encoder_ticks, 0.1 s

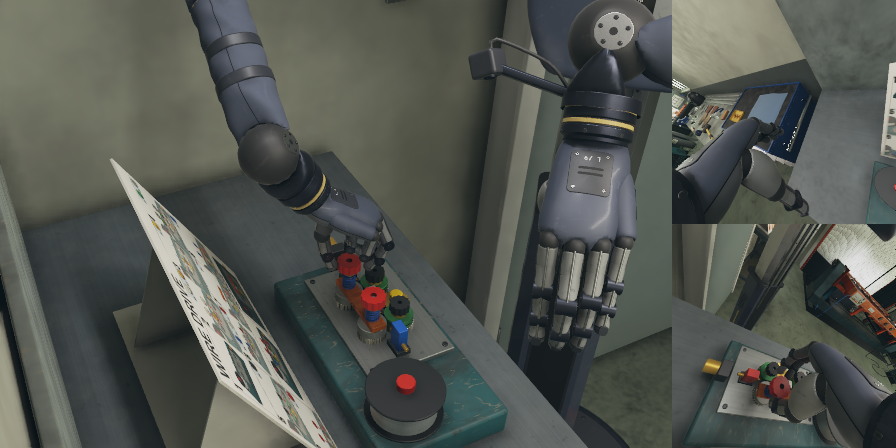R joints 37 84 -81 114 -70 55 75, 252 -322 1008, 0 1 -100, -42 91 1, 34, tips 16 21 125, 24 70 125, 6 70 125, -10 43 55, -22 42 51. L joints 94 7 -94 101 -124 89 -84, 502 -78 1239, 0 0 -100, -100 0 0, 96, tips 15 12 123, 21 -106 124, 4 -106 125, -13 -107 122, -28 -104 102. Torso joints 932. Camera 1074 -126 1739, -76 -20 -62, -26 97 0
2474,3001,1131,3348,1254,2668,2907,34,16,21,125,24,70,125,6,70,125,-10,43,55,-22,42,51,3119,2131,980,3202,642,3062,1087,96,15,12,123,21,-106,124,4,-106,125,-13,-107,122,-28,-104,102,932

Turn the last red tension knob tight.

2585,2916,1065,3335,1159,2867,2775,36,15,20,125,24,71,125,6,72,125,-10,43,55,-21,41,51,3120,2132,981,3204,643,3063,1087,96,15,12,123,21,-106,124,4,-106,125,-13,-107,122,-28,-104,102,931
